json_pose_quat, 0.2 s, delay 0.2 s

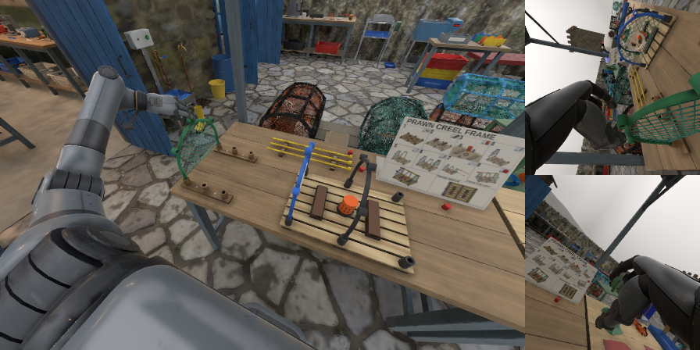R 421 -528 332, 65 -15 -74, 73 -15 67, 52, tips 16 0 124, 28 92 125, 6 44 75, -13 40 66. L 580 582 294, 70 -4 -71, -22 94 -27, 31, tips 17 -14 124, 26 -79 125, 6 -43 75, -13 -40 67. Base. Camera 122 33 657, 61 28 -74, 42 -91 0
{"right": {"position": [0.421, -0.528, 0.332], "rotation": [0.281, 0.724, 0.590, 0.221], "gripper": 0.052, "thumb": [0.016, 0.000, 0.124], "index": [0.028, 0.092, 0.125], "middle": [0.006, 0.044, 0.075], "ring": [-0.013, 0.040, 0.066]}, "left": {"position": [0.580, 0.582, 0.294], "rotation": [0.368, -0.156, 0.912, -0.086], "gripper": 0.031, "thumb": [0.017, -0.014, 0.124], "index": [0.026, -0.079, 0.125], "middle": [0.006, -0.043, 0.075], "ring": [-0.013, -0.040, 0.067]}, "base": [0.000, 0.000, 0.000]}

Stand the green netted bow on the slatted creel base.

{"right": {"thumb": [0.017, 0.000, 0.124]}, "left": {"position": [0.594, 0.579, 0.282], "rotation": [0.373, -0.153, 0.911, -0.090], "gripper": 0.022, "thumb": [0.017, -0.020, 0.124], "index": [0.026, -0.073, 0.125], "middle": [0.006, -0.044, 0.074], "ring": [-0.013, -0.040, 0.066]}}
